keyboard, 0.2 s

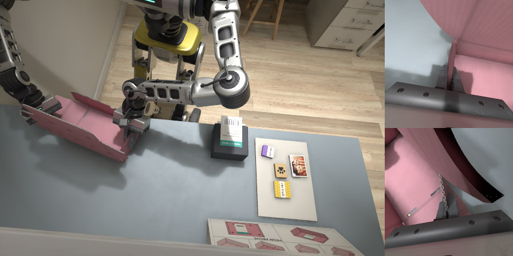R -440 748 304, 33 84 -42, -78 -1 -63, 2. L -183 723 246, -20 80 -56, -92 4 39, 9. Base. Camera 1586, 5 92 39, 100 -5 0

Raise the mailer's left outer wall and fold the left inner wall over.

R> x2 L> f11 x2
